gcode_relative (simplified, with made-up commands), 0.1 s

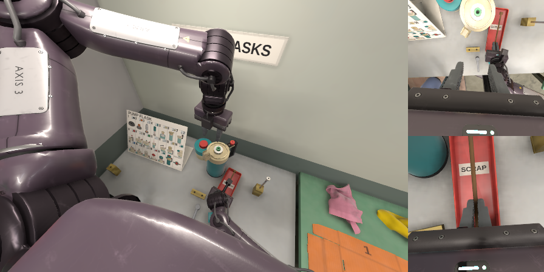R 376 28 65, 46 -7 -89, -14 -99 1, 6. L 429 136 462, 1 0 -100, -13 -99 0, 44. Camera 125 32 846, 58 26 -77, 40 -92 0

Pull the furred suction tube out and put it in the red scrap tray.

T1 G91 G1 X0.5 Y0.0 Z-9.3 A0.3 B0.9 C0.2 S4.3
